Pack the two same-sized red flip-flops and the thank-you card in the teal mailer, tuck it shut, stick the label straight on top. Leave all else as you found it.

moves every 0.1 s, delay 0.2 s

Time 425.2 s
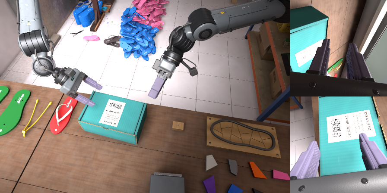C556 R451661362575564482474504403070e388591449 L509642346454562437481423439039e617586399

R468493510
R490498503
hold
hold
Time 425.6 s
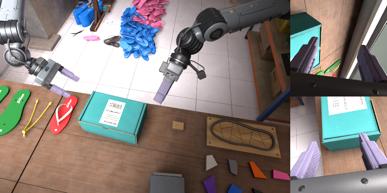C556 R430656369575564482474504403070e381586457 L513639341454562437481423438070e619585401

hold
hold
hold
hold
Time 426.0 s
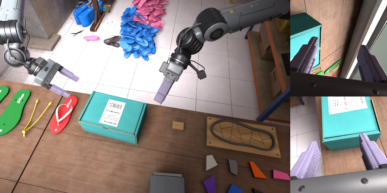C556 R430656369575564483474504403070e382586457 L513639341454562437481423439070e619585401

hold
hold
hold
hold
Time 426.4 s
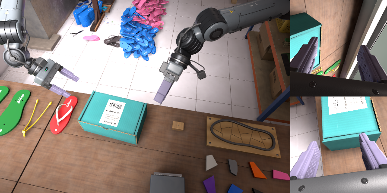C556 R430656369575564483474504403070e382586457 L513639341454562437481423439070e619585401

hold
hold
hold
hold
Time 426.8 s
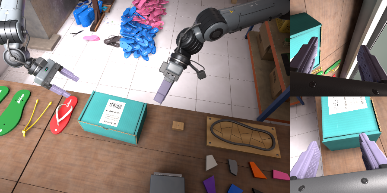C556 R430656369575564483474504403070e382586457 L513639341454562437481423439070e619585401

hold
hold
hold
hold
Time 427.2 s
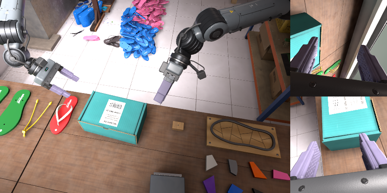C556 R430656369575564483474504403070e382586457 L513639341454562437481423439070e619585401

done
